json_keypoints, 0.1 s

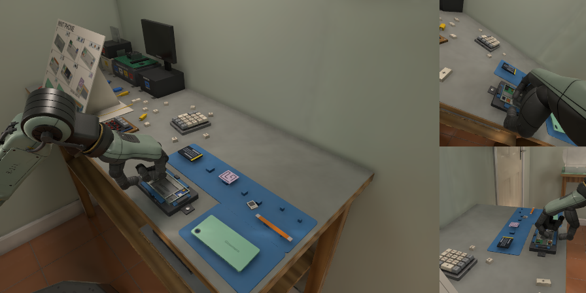R 343 -226 28, 5 3 -100, 94 -34 4, 12, tips 22 36 129, 22 81 134, 8 52 89, -13 48 80. Camera 40 -660 461, 67 48 -56, 58 -82 -2
{"arm": {"points": [336.9, -229.7, 148.0, 327.9, -220.7, 27.7, 357.8, -231.7, 28.8], "thumb": [22.1, 35.5, 128.6], "index": [22.3, 80.7, 134.5], "middle": [8.3, 52.3, 89.0], "ring": [-13.2, 48.2, 79.6]}}

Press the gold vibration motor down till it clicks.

{"arm": {"points": [336.9, -238.6, 163.5, 337.2, -240.0, 42.4, 363.9, -256.4, 46.8], "thumb": [22.1, 34.7, 128.6], "index": [22.9, 78.1, 131.0], "middle": [8.3, 52.3, 89.1], "ring": [-13.2, 48.2, 79.7]}}
